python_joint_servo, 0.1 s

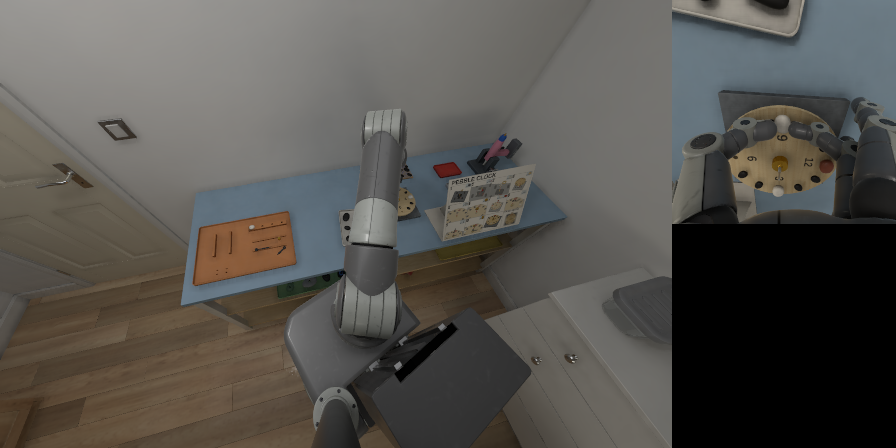R joints 41 63 -14 80 6 47 -53, 462 -486 54, -2 0 -100, 94 -35 -2, 13, tips 0 -21 158, 30 95 177, 0 15 161, -30 95 176. Torso joints 883. Base. Head -34 57. Camera -2 117 940, 46 -31 -83, -56 -83 0
arm.servo_j([0.712, 1.102, -0.244, 1.388, 0.098, 0.821, -0.923])
arm.gripper.move(0.013)
arm.move_thumb(0.000, -0.021, 0.158)
arm.move_index(0.030, 0.095, 0.177)
arm.move_middle(0.000, 0.015, 0.161)
arm.move_ring(-0.030, 0.095, 0.176)
torso.move(0.883)
base.move(0.000, 0.000, 0.000)
head.move(-0.592, 0.988)

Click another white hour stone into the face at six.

arm.servo_j([0.710, 1.099, -0.241, 1.400, 0.102, 0.812, -0.921])
arm.gripper.move(0.000)
arm.move_thumb(0.000, -0.017, 0.157)
arm.move_index(0.030, 0.095, 0.176)
arm.move_middle(0.000, 0.004, 0.155)
head.move(-0.590, 0.987)
